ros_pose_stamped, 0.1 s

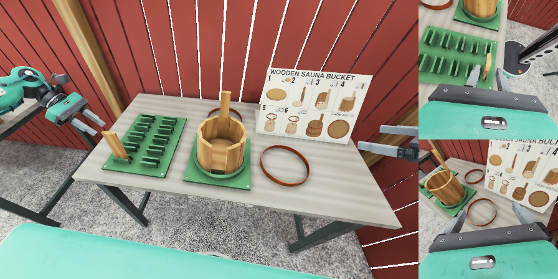R 495 -387 1065, 64 55 -54, 64 -77 -1, 110. L 484 462 992, -5 -69 -72, -100 1 6, 38. Base. Camera 130 12 1389, 66 10 -74, 15 -99 0
right_pose: {position: {x: 0.4952, y: -0.3871, z: 1.0647}, orientation: {x: -0.825, y: -0.296, z: -0.451, w: 0.169}}
right_gripper: {position: 0.1100}
left_pose: {position: {x: 0.4835, y: 0.4621, z: 0.9918}, orientation: {x: 0.661, y: -0.650, z: 0.242, w: 0.286}}
left_gripper: {position: 0.0377}
base: {forward: 0.0000, left: 0.0000, turn_left: 0.000}

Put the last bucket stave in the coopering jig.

right_pose: {position: {x: 0.4951, y: -0.3872, z: 1.0647}, orientation: {x: -0.825, y: -0.295, z: -0.451, w: 0.169}}
left_pose: {position: {x: 0.4827, y: 0.4538, z: 0.9837}, orientation: {x: 0.661, y: -0.650, z: 0.242, w: 0.286}}
base: {forward: 0.0000, left: 0.0002, turn_left: 0.000}
